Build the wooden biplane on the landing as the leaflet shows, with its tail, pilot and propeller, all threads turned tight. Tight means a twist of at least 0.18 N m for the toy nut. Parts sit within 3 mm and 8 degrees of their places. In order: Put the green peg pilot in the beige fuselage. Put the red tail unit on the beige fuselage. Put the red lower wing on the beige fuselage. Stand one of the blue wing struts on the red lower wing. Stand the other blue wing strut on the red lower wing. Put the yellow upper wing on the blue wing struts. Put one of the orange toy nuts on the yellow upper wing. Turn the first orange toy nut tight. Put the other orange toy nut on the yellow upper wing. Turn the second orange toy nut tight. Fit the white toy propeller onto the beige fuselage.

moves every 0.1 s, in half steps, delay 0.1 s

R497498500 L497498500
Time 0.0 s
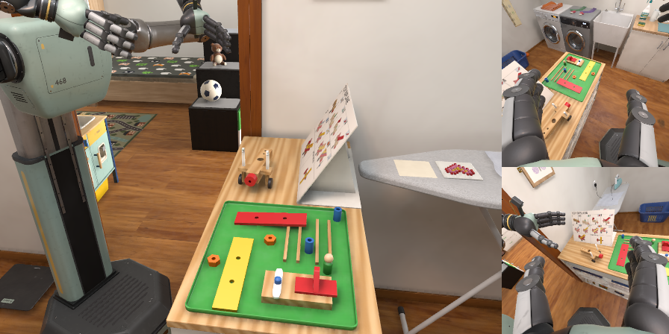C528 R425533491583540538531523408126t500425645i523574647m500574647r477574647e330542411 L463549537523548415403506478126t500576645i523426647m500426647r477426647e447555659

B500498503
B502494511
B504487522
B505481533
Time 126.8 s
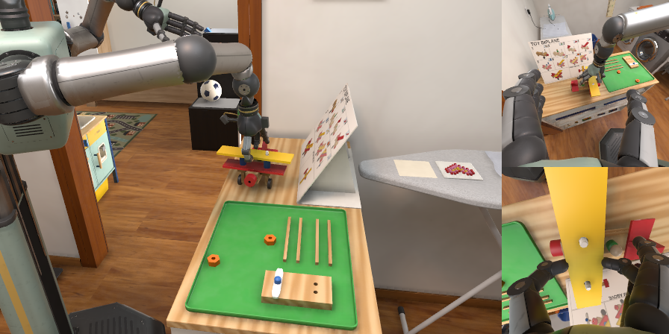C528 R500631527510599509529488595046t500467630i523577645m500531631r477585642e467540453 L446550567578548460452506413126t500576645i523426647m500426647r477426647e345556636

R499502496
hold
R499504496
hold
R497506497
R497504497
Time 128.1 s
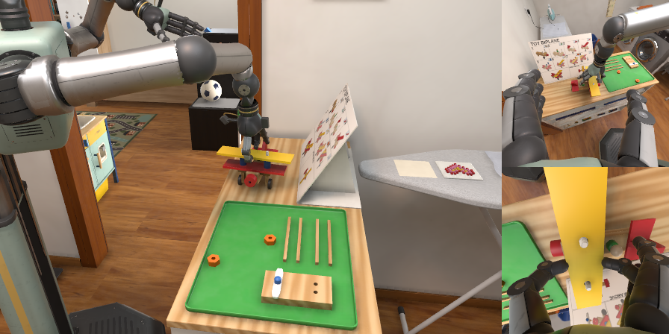C528 R500631526510599509529488595046t500467630i523577645m500531631r477585642e468540453 L446550567578548460452506413126t500576645i523426647m500426647r477426647e345556636

R494498497
R496500498
R497502497
R497504497
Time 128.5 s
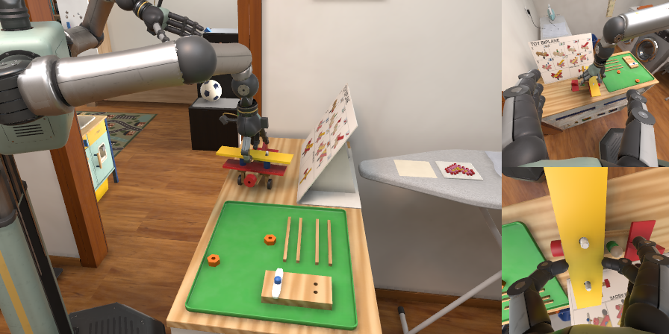C528 R500631526510599509529488595046t500467630i523577645m500531631r477585642e468540452 L446549567578548460452506413126t500576645i523426647m500426647r477426647e345556636

hold
R500502497
R497500497
R493498495
R496498496
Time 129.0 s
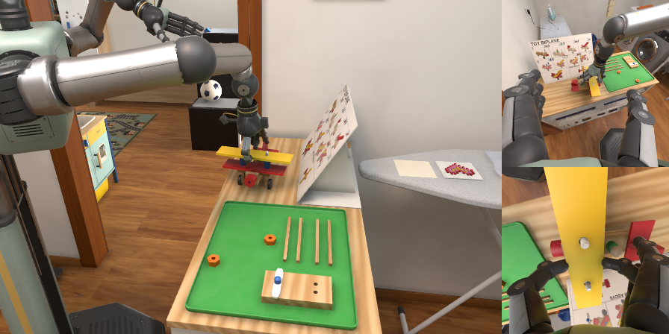C528 R500631526510599509529488595046t500467630i523577645m500531631r477586642e468540452 L446550567578548460452506413126t500576645i523426647m500426647r477426647e345556636

R496496498
hold
R497500500
R499502499
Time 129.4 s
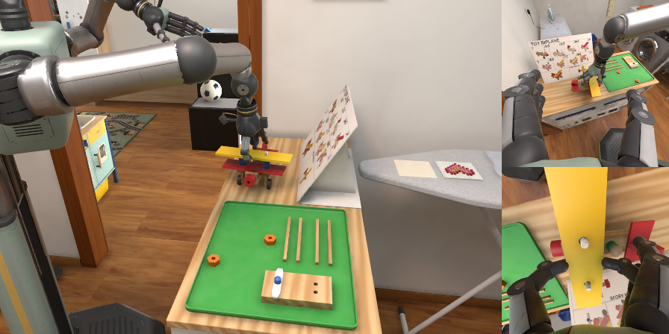C528 R499631526510599509529488595046t500467630i523577645m500531631r477586642e468540452 L446550567578548460452506413126t500576645i523426647m500426647r477426647e345556636

R497504497
hold
R499504499
R497502500
R496500501
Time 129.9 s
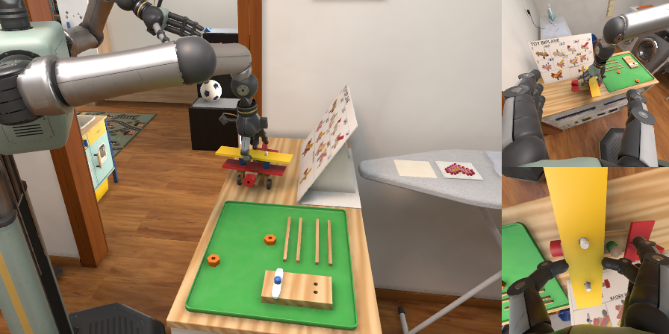C528 R499631526510599509529488595046t500467630i523577645m500531631r477586642e468540452 L445549566578548460452506413126t500576645i523426647m500426647r477426647e345556636

R499500501
R501498501
R497496500
R496498498
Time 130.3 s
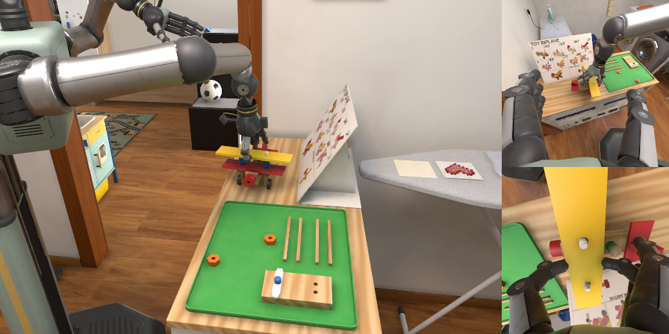C528 R500631527510599509529488595046t500467630i523577645m500530631r477586642e467540453 L446550566578548460452506413126t500576645i523426647m500426647r477426647e345556636

R497500497
R499502496
R497504497
R497504497
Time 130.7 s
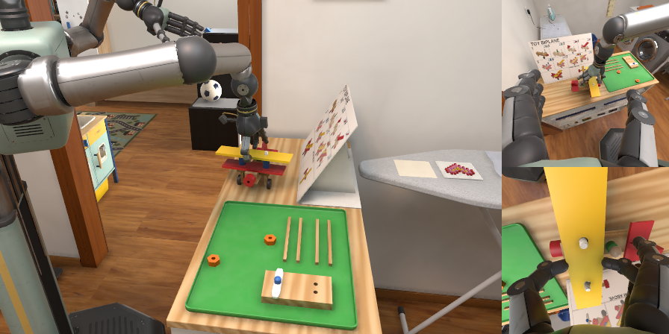C528 R499631527510599509529488595046t500467630i523577645m500531631r477586642e468540453 L446549567578548460452506413126t500576645i523426647m500426647r477426647e345556636

R500502497
R502500496
R497500497
hold
hold
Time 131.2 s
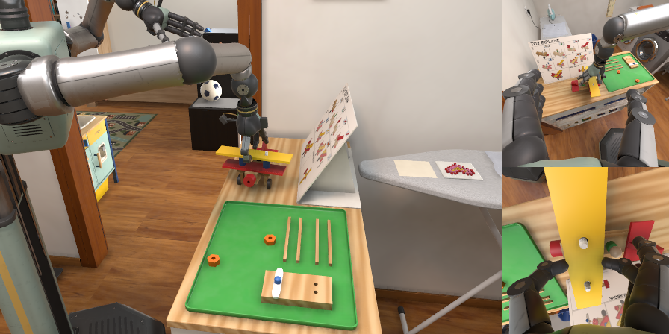C528 R499631527510599509529488595046t500467630i523577645m500531631r477586642e468541453 L446550567578548460452506413126t500576645i523426647m500426647r477426647e345556636

R497502497
R497504497
R499502496
R500500497
R502500496
R500498494
R500496494
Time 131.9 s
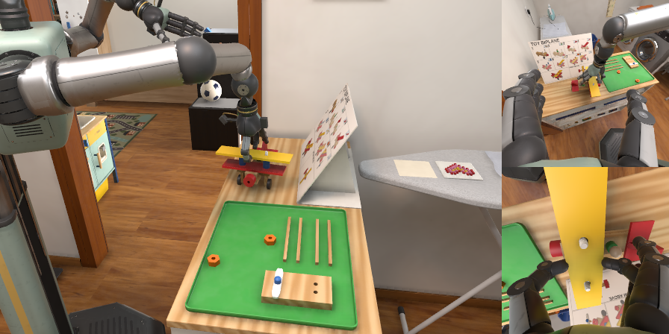C528 R500631527510599509529488595046t500467630i523577645m500531631r477586642e468541453 L445550567578548460452506413126t500576645i523426647m500426647r477426647e345556636

R502498496
R501496499
hold
hold
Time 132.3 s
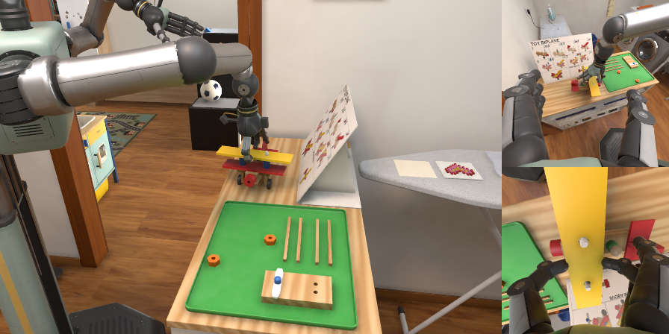C528 R500631527510599509529488595046t500467630i523577645m500530631r477586642e468541453 L446550567578548460452506413126t500576645i523426647m500426647r477426647e345556636

R499500496
R499502496
R499504496
R497504497
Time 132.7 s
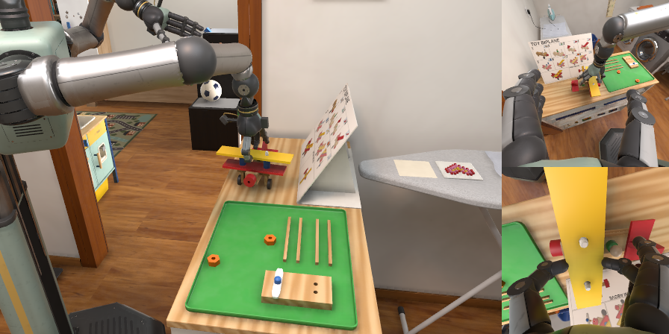C528 R500631527510599509529488595046t500467630i523577645m500531631r477586642e468541453 L445549567578548460452506413126t500576645i523426647m500426647r477426647e345556636

hold
R497502497
R497500497
R494500497
R494498497
R497496497
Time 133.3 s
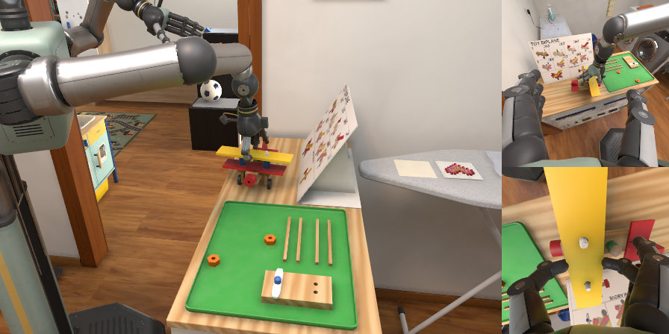C528 R500631527510599509529488595046t500467630i523577645m500531631r477586642e468541452 L446550567578548460452506413126t500576645i523426647m500426647r477426647e345556636

R499498499
R497496500
hold
hold
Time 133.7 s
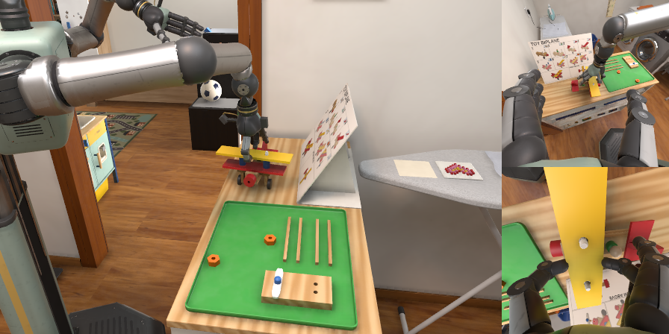C528 R500631527510599509529488595046t500467630i523577645m500530631r477586642e468541453 L446550567578548460452506413126t500576645i523426647m500426647r477426647e345556636

R497500497
R497502497
R497502497
R497504497
R499504496
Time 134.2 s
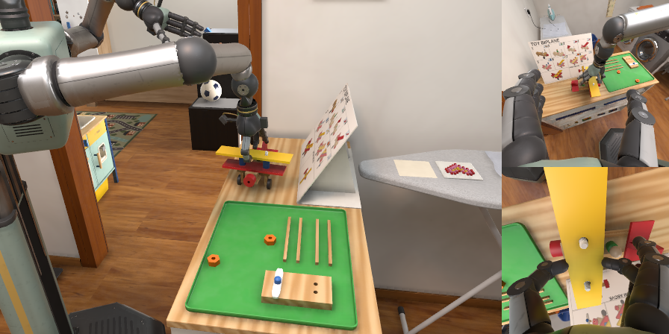C528 R500631527510599509529488595046t500467630i523577645m500531631r477587642e468541453 L445549567578548460452506413126t500576645i523426647m500426647r477426647e345556636

R500502497
R500500497
R499498496
hold
R502500496
hold
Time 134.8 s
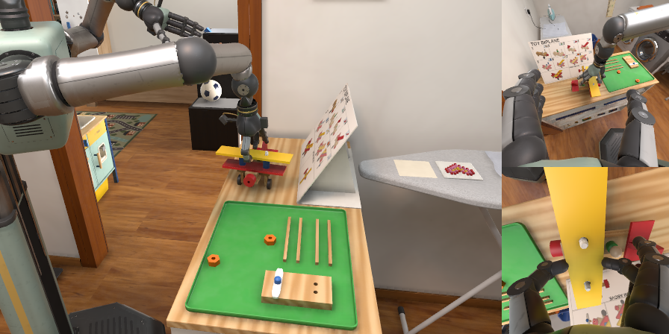C528 R500631527510599509529488595046t500467630i523577645m500531631r477587642e468541453 L446550567578548460452506413126t500576645i523426647m500426647r477426647e345556636

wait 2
Rt500508499m500485494
R499502499t500504500m500493498r500501499
Rt500500501m500500501r500501500
Rt500499501m500501500
Rm500501500r500501499
R499500499t500499502m500501500
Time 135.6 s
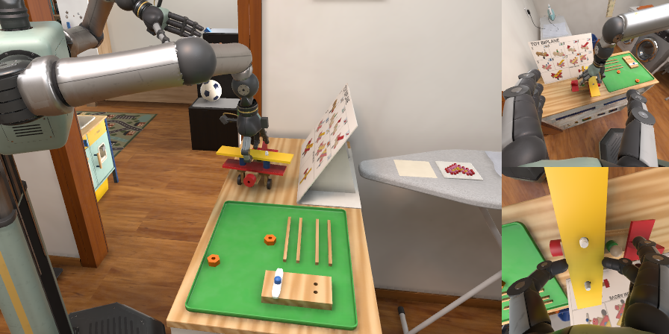C528 R500631527510599509529488595048t500466631i523577645m500531631r477586642e468541453 L445549566578548460452506413126t500576645i523426647m500426647r477426647e345556636

Rt500498504i500503499m500503503r500501499
R497494497t500493508i500507497m500509509r500504498
R497476497t500492508i500516492m500510511r500510493
R497456497t500495505i500516490m500505506r500512491e494466503
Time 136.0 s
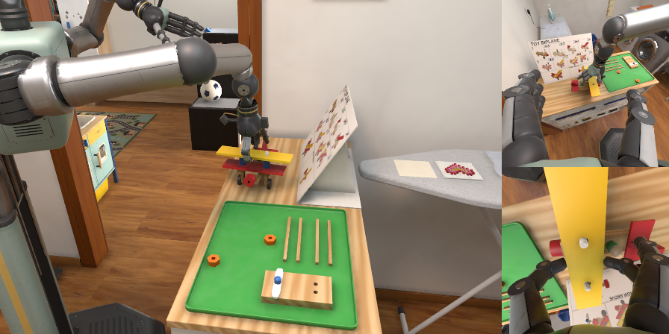C528 R500631527510599509529488595055t500463635i523580644m500535635r477587641e468541453 L446550567578548460452506413126t500576645i523426647m500426647r477426647e345556636

R497446497t500500501i500515490m500500501e491454505
R497450497t500501499i500511492m500498499r500508494e493466504
R499470499t500502498m500498499e496484504
R500490497i500504497r500503497e498498507
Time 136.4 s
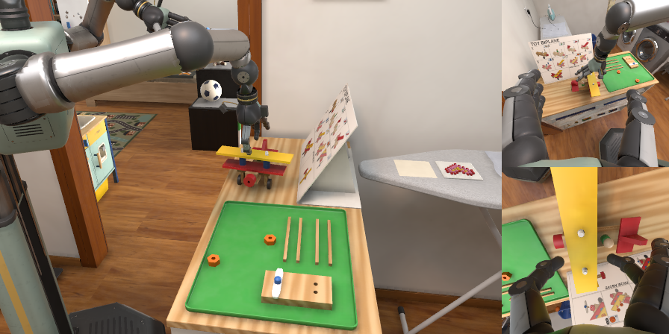C528 R500621527510599509529488595064t500458640i523599633m500540640r477599632e466533452 L445549567578548460452506413126t500576645i523426647m500426647r477426647e345556636

R500498497e498500504
Rr500501499
hold
hold
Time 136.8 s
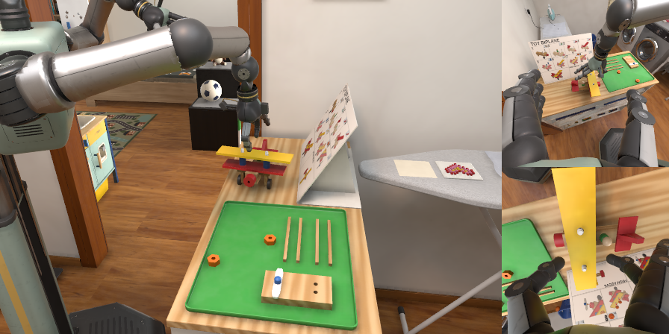C528 R500620527510599509529488595062t500459639i523602630m500539640r477602630e466532452 L446550567578548460452506413126t500576645i523426647m500426647r477426647e345556636

Rt500495503i500497502m500505503r500496503
Rt500483508i500489509m500516507r500487510
Rt500474508i500483512m500525508r500478515
Rt500473504i500479512m500523504r500476514
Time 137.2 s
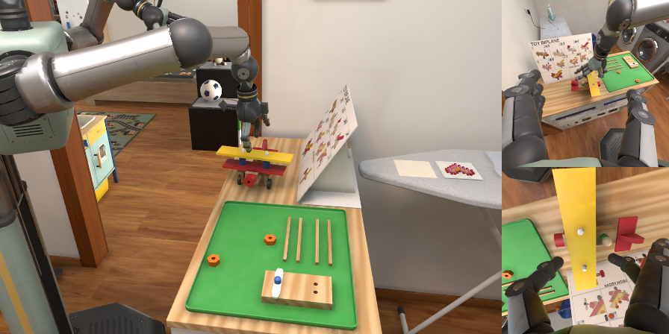C528 R500620527510599509529488595074t500454642i523597634m500545643r477598633e466532452 L445549567578548460452506413126t500576645i523426647m500426647r477426647e345556636

Rt500483501m500519500
Ri500489504
Rt500493498
Rt500495499
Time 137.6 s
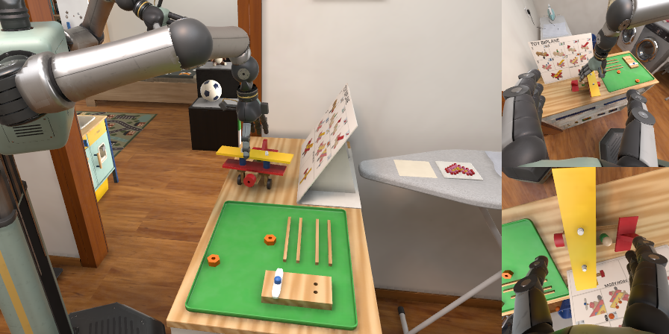C528 R500620527510599509529488595126t500429646i523576646m500572647r477575646e466532452 L446550567578548460452506413126t500576645i523426647m500426647r477426647e345556636

R499498496500498500500t500501499i500498500m500498500r500497500 L500500494499498501500t500498500i500502500m500502500r500502500
R501496483502488496500t500507499i500495500m500494500r500494500 L508510488487490507500t500495500i500505500m500505500r500505500
R503492468503476489500t500511500i500492500m500492500r500492500 L521522478473482515500t500492500i500508500m500508500r500508500
R505488449503462483500t500510499i500490500m500490500r500491500 L535536470457472521500t500490500i500510500m500510500r500510500
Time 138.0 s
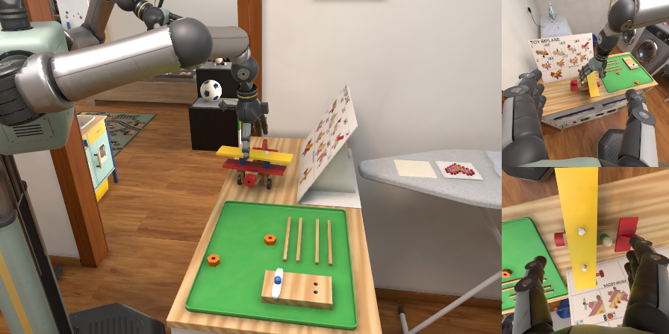C528 R500620526511599510525488596124t500429646i523572647m500571647r477571647e466532450 L446551566578548461455501411126t500573645i523428647m500428647r477428647e347557636

R508486438501452477500t500508500i500490500m500490500r500490500 L544548465445462526500t500490500i500511500m500511500r500511500
R508488432498448474500t500507500i500489500m500489500r500489500 L545556463439458529500t500491500i500511500m500511500r500511500
R505490432495448474500t500505500i500489500m500489500r500489500e491478426 L539560466438458530500t500493500i500511500m500511500r500511500
R505494432492450474500t500505500i500489500m500489500r500489500e488482429 L534566469437456529500t500494500i500509500m500509500r500509500
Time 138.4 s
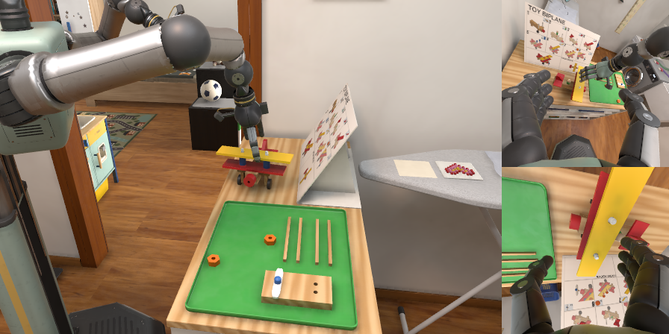C528 R502618513521596515490487599101t500440645i523559647m500558647r477559647e466528434 L456561559579549462482459410103t500562645i523442647m500442647r477442647e360564635

R505496432490448474500t500506500i500489500m500489500r500489500e487488433 L528572468437454529500t500494500i500504500m500504500r500504500
R507500431484448477500t500507500i500489500m500489500r500488500e485490440 L521572470438456527500t500493499i500503500m500503500r500503500
R508504432482450478500t500508500i500488500m500489500r500488500e485492448 L514574471437456526500t500501500
R508508432479450481500t500509500i500488500m500489500r500488500e485494451 L508578473435456527500t500489501i500509500m500509500r500509500
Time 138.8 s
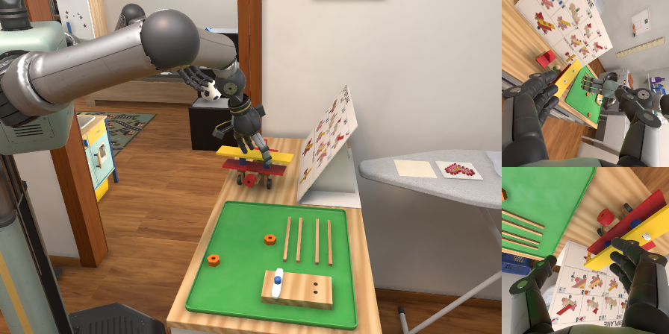C528 R504617499532593518451500587082t500446646i523546647m500545647r477546647e463524418 L462576553580549465522423441089t500555646i523449647m500449647r477449647e368574631

R507508434477448484500t500509500i500488500m500488500r500488500e486496458 L501578475435456527500t500500499i500501500m500501500r500501500
R508512432475448488500t500510500i500489500m500489500r500490500e486498461 L497578476437456526500t500496499
R507516434475450491500t500510500i500495500m500495500r500495500e490512463 L492578477438458525500
R507518434473448495500t500509500i500496500m500496500r500496500e493522463 L489580480435456525500
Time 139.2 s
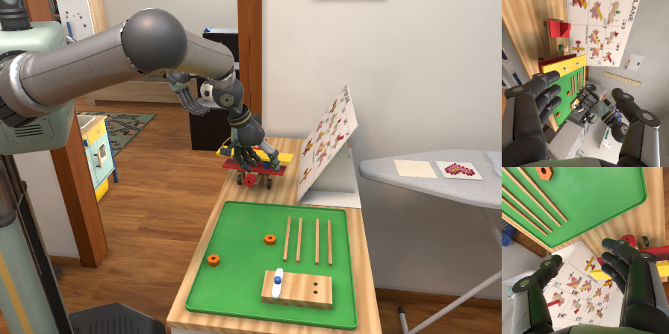C528 R506619484536592515423520560059t500455646i523532647m500532647r477532647e460523408 L464594547581550468551414494081t500552645i523453647m500453647r477453647e367587627

R508522435473448500500t500510500e495520474 L488580481434456523500
R509524437473448503500t500503500i500499500r500499500e497526476 L485582481434454523500
R506528442474448508500t500505498i500497499m500497499r500497499e501524486 L486580483437456523500
R506534445477448513500t500502499i500499500m500500499r500499500e504512502 L491578484437458523500
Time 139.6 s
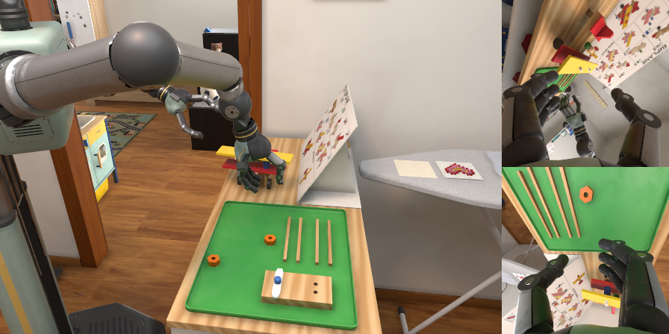C528 R508624470531595510406529521046t500465646i523528647m500528647r477528647e458528400 L462611543582550471557437552082t500550645i523451647m500451647r477451647e356601620

R508536449478446515500t500505500e507516505 L498578483437458520500
R507540455481446518500t500505500i500498500m500498500r500498500e512528510 L506566483444462516500
R506544462485450519500t500511498i500495499m500494499r500494499 L515550484456468514500
R504544472491456519500t500502500i500501500m500501500r500501500 L520536487464476511500
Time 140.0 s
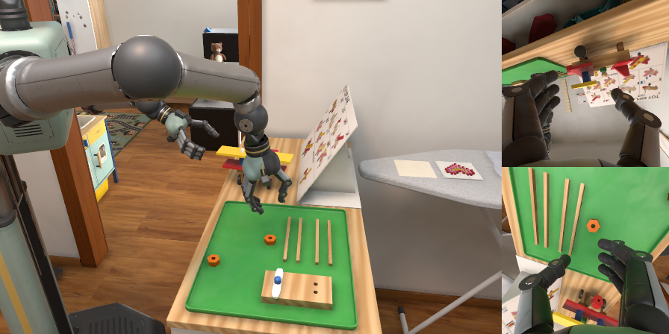C528 R509632459517599504404517478042t500469645i523527647m500528646r477527647e459532399 L462628540582550473542478588082t500550645i523451647m500451647r477451647e345615610

R502538482494462517500 L519524491474482508500
R499530490495470513500e516526526 L510510496486490502500
R497522497497478508500e513526520
R496510498498488504500 L497496500500500500500
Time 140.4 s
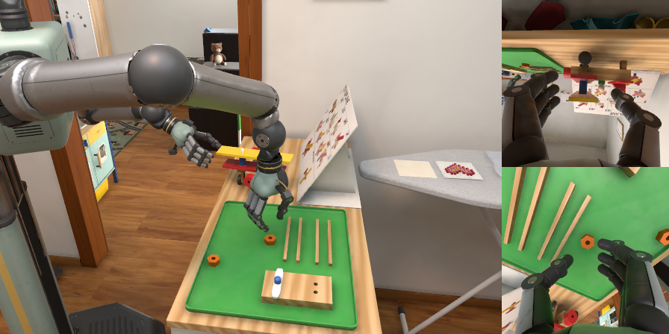C528 R510641454502600500413502451039t500471645i523527646m500528646r477527646e462537405 L466634537583550474530500595082t500550645i523451647m500451647r477451647e345621602

R497500500
L497498500
R500498500500502500500
hold
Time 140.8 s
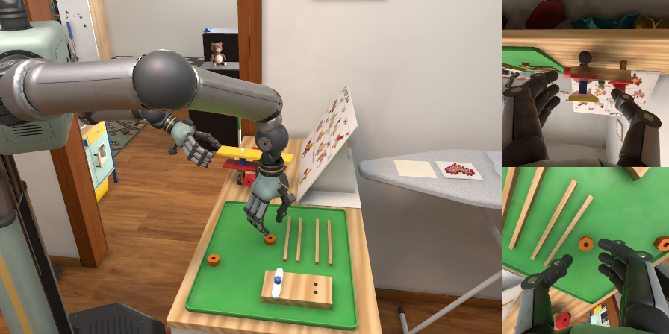C528 R510643454500600500416500446040t500471645i523528646m500528646r477528647e463538406 L466633537583550474530500595082t500550645i523451647m500451647r477451647e345621602

R497498500
hold
R497498500
L497498500
R497500503 L496498501
hold
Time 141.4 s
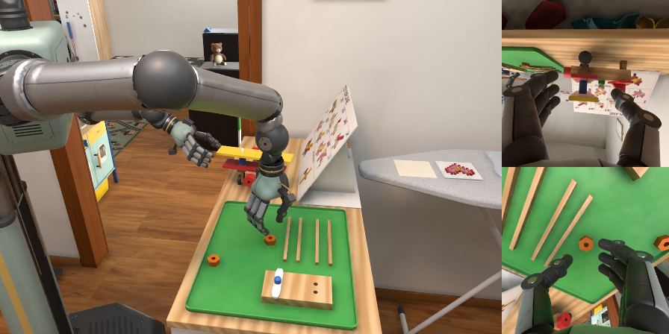C528 R510643454500600500415500447040t500471645i523528646m500528646r477528647e463538406 L465633537583550474530500595082t500550645i523451647m500451647r477451647e345620602

L497498500
hold
hold
R497514497497500500500 L516510494500502500500
R499532496496500498500 L532522487t500499500i500501500m500501500r500501500
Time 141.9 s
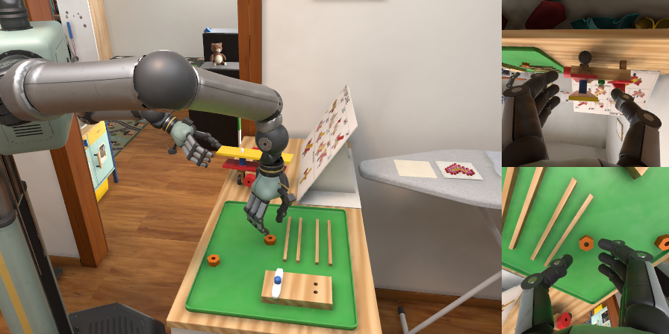C528 R510643454500600500415500447040t500471645i523528646m500528646r477528647e463538406 L466633537583550474530500595082t500550645i523451647m500451647r477451647e345620602

R499542496496500498500 L539526486500502500500t500496500i500505500m500505500r500505500
R500540497t500502500i500498500m500499500r500498500 L537522487t500492500i500508500m500508500r500508500
R499534499t500505500i500495500m500496500r500495500 L532518487t500489500i500511500m500511500r500511500
R496524498t500509500i500492500m500492500r500492500 L523514490i500511500m500511500r500511500
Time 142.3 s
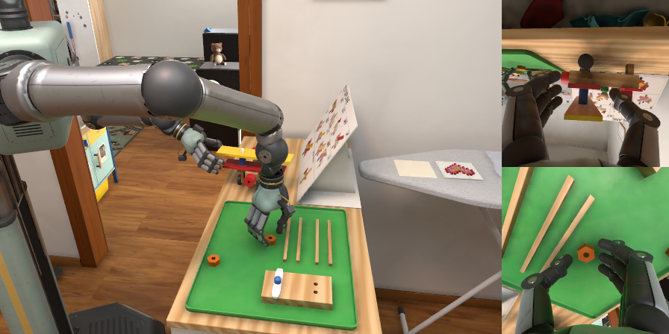C528 R510652453501600497415499447039t500472645i523527646m500528646r477527647e464543408 L474639534582550473531500595072t500546645i523457647m500457647r477457647e351624598

R496512498t500510500i500490500m500490500r500490500 L512508495t500493500i500512500m500512500r500512500
Rt500505500i500495500m500494500r500495500 Lt500493500i500512500m500512500r500512500
Ri500495500m500500501r500495500 Lt500491500i500512500m500512500r500512500
Rt500508497i500498499m500497499r500498499 Lt500489500i500506500m500501500r500506500
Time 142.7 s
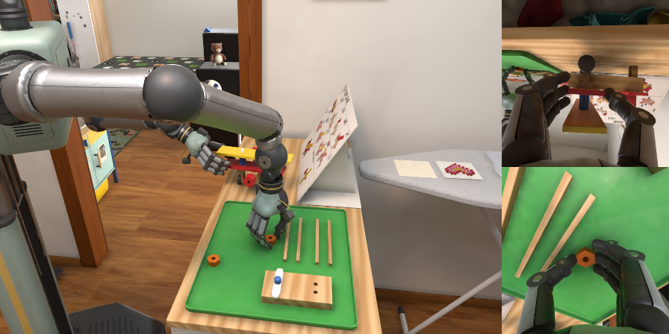C528 R510655453501600497415499447025t500478645i523518647m500521647r477518647e465544409 L477641533582550473531500595051t500538645i523470647m500469647r477470647e354625596

Rt500516493i500494497m500492497r500493497 Lt500501500i500505500r500505500
Rt500522490i500491496m500487496r500491496 Lt500496499i500502499m500506498r500502499
Rm500486495 Lt500488497i500506498m500514497r500506498
Rt500517493i500494498m500482494r500494498 Lt500478494i500509497m500517496r500509497
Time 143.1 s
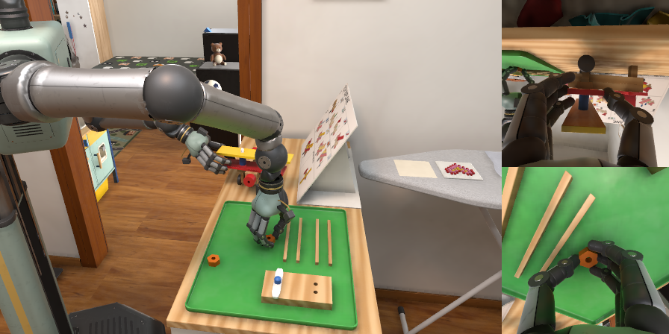C528 R510655453501600497415499447022t500485643i523511643m500524647r477511644e465545409 L477641533582550473531500595051t500536645i523477646m500468647r477477646e353625596

R497496500i500496499m500478493 Lt500476493i500509497m500517496r500509497
R497478500m500476493r500498500 Lt500477493i500508498m500521495r500508498
R499456501500498497500i500497499m500475492r500498500 Lt500480494m500525494
R498438504500488492500 Li500504500m500528494r500504500
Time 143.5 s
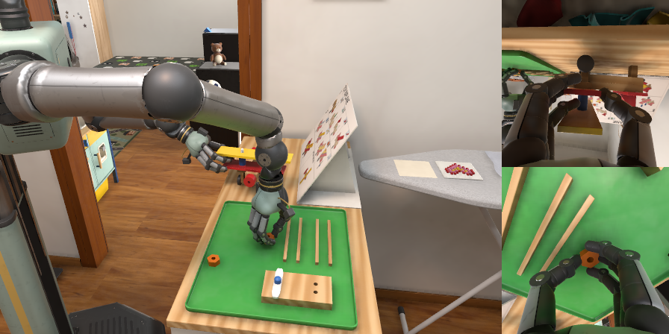C528 R510652453501600497415499447022t500486642i523508643m500526647r477507643e464544408 L477641533582550473531500595048t500529644i523486643m500464647r477486643e353625596

R497428511501476486500
R495418527501462480500
R491410544499450476500t500513495i500498500r500501500e483446488
R491412561499448476500m500476492e487446504
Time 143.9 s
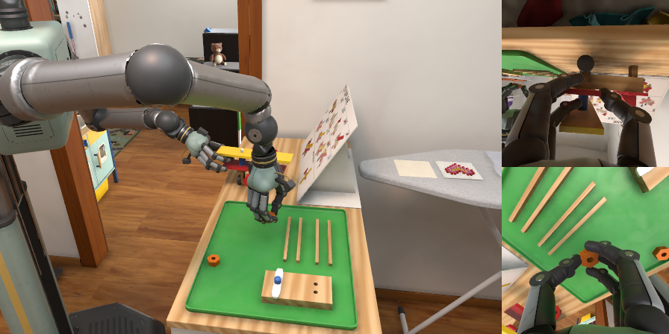C528 R510636457513599499430509429022t500486642i523508643m500525647r477506643e461535403 L477641533582550473531500595048t500529644i523489643m500464648r477489644e353625596

R490420572499448479500t500512495i500499500
R493430580496446484500t500511496m500480494r500501501
R494438588495446488500t500510497i500500501m500482495
R494446596495446494500t500509497i500501500m500481494r500502501
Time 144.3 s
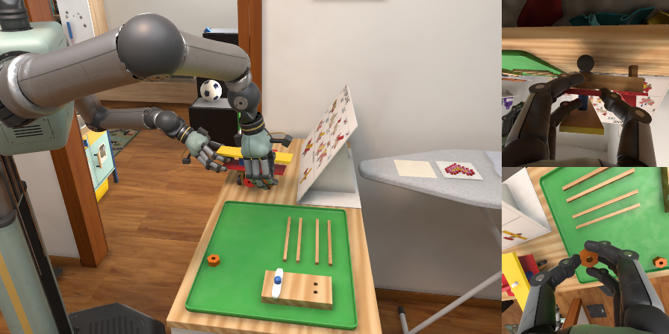C528 R509620473526596505465515407022t500485643i523508643m500525647r477507643e459525406 L477641533582550473531500595048t500529644i523489643m500464648r477489644e354625596

R492454597493448498500i500501501m500482495
R494464599491450505500t500507498i500502501m500485496r500502501e511472591
R493472604490446510500t500505499m500486496r500502501e510476611
R495488603488448514500t500504499i500502500r500503501 Lt500481495i500501500m500529493r500501500
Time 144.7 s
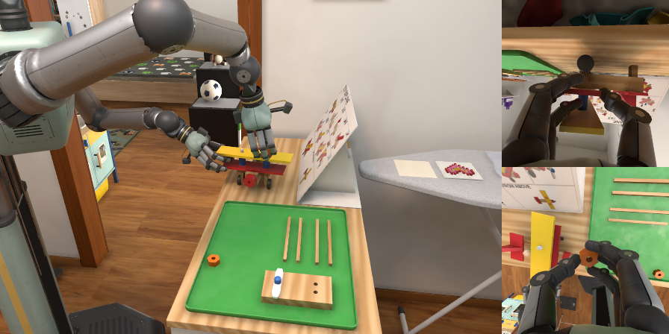C528 R508610495521597509504508400023t500485644i523509644m500525648r477509644e461518422 L477641533582550473531500595048t500529644i523489643m500464648r477489644e354625596

R496506599485450516500t500503499i500503501m500487497
R498522583488454517500t500503499i500503501m500489497r500503501
R499534566490460515500t500503499i500503501
R501536543492470512500m500489497 Lm500531492r500502499
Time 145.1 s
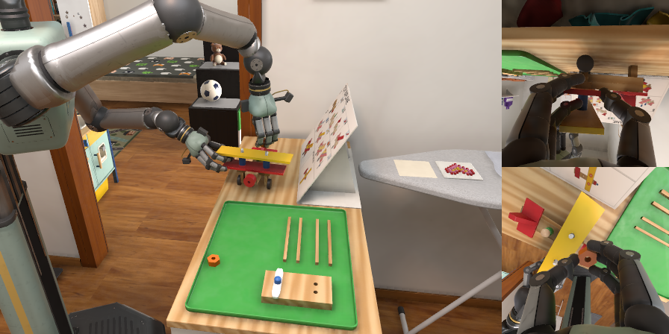C528 R508613515506600504539501408023t500482645i523512645m500523647r477512645e462518449 L477641534582550473531500595048t500529644i523490643m500464648r477490644e354625596

R502532523494480508500i500501500m500488496
R501518507497490506500t500506498
R499504499500496500500t500507498i500499500r500499500
Rt500508497m500488497
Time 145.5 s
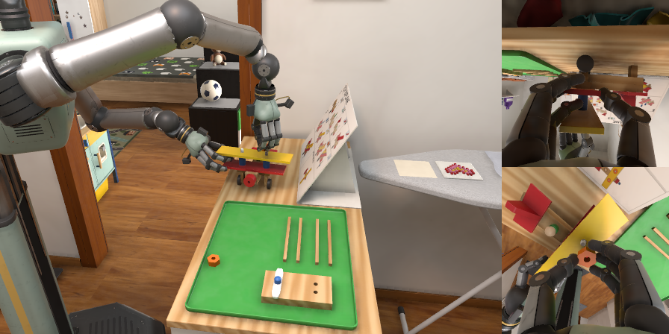C528 R509618520500600500551500414023t500481645i523513645m500522647r477513645e461524464 L477641534582550473531500595048t500529644i523490643m500464648r477491643e354625596

R497498497t500509497i500498500
hold
R504502507497500500500t500508498
R508504514496500498500t500506498i500501500m500490497
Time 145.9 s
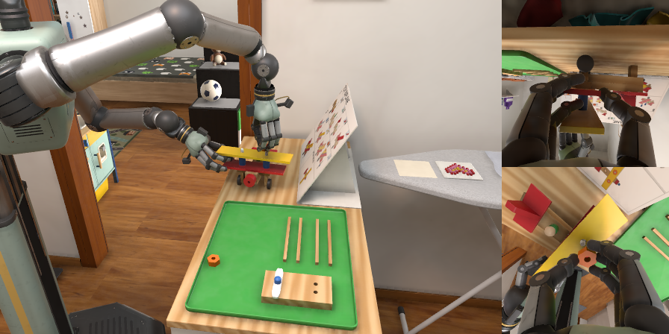C528 R509618520501600500551500414023t500482645i523511645m500522647r477512645e461524463 L477641534582550473531500595048t500529644i523490643m500464648r477491643e354625596

R506506516t500505498r500501500 Lr500499500
R504508510499500499500t500504499i500502501m500491498r500502501
R501504501499500499500t500503499m500492498
Rt500504499m500491498 L499498499500500500500m500530493
